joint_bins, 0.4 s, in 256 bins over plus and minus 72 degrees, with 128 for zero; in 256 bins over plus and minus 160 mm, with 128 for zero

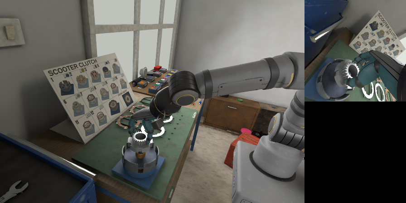R joints 95 -28 120 93 -3 45 49, 486 253 950, 0 0 -100, 98 -22 0, 42, tips 12 12 104, 21 66 105, 5 67 105. Torso joints 455. Base. Camera 303 620 1279, 35 -82 -45, -90 -42 7

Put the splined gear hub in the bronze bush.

128 128 129 130 127 126 129 84 128 128 128 128 128 128 128 128 128 128 128 128 128
